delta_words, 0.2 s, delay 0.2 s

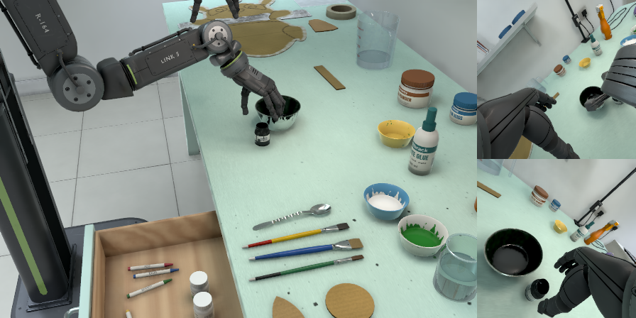R 30 548 955, 0 100 0, 98 0 -21, 59, tips 13 4 105, 18 75 106, 3 75 105, -10 77 102, -23 77 91. L -71 372 1094, 0 100 0, -98 0 -21, 81, tips 13 10 103, 18 -89 104, 3 -90 105, -11 -90 102, -24 -88 86. Camera 749, -2 58 81, 100 4 0

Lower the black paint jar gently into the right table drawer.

R right 1 down 28 tipaway 0 close 3t500504500i500498500m500498500r500495500l500497501
